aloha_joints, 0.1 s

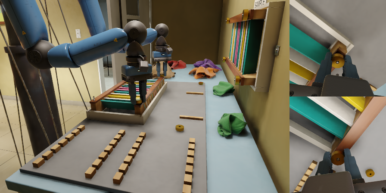R joints -14 6 101 0 -108 -120, 457 -123 99, 0 0 -100, 72 69 0, 27. L joints 12 5 102 0 -108 105, 457 294 100, 0 0 -100, 89 46 0, 25. Torso joints 755. Base. Camera 667 -728 328, -28 90 -32, 96 28 -3
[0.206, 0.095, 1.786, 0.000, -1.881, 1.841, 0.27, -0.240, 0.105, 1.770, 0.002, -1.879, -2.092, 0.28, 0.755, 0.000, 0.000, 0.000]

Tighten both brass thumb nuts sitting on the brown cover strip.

[0.206, 0.095, 1.785, 0.000, -1.880, 1.353, 0.00, -0.239, 0.105, 1.772, 0.004, -1.880, -1.578, 0.00, 0.755, 0.000, 0.000, 0.000]
